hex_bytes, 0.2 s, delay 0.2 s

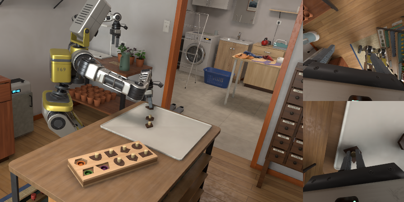R 82 660 1609, 26 97 -1, -3 0 -100, 14. L -238 401 2145, 0 100 0, 37 0 -93, 110. Base. Camera 690, 5 36 93, 99 -13 0

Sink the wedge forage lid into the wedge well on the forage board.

84B8396B3800800800FFB800800800800800800000800800800
